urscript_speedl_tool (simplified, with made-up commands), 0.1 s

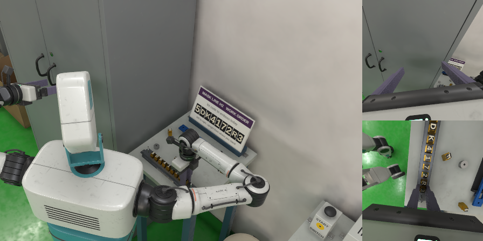R 86 1364 982, 0 100 0, 70 0 72, 19. L -404 1001 1134, 57 37 73, 81 -34 -47, 128. Base. Camera 1405, 4 72 70, 100 -5 0

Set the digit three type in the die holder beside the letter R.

right: speedl(in_tool([0.004, 0.003, 0.001, 0.00, 0.00, 0.00]), a=5)
right: rq_move(195)
left: speedl(in_tool([0.000, 0.000, 0.000, 0.00, 0.00, 0.00]), a=5)
left: rq_move(0)
set_base([0.000, 0.000, 0.00])
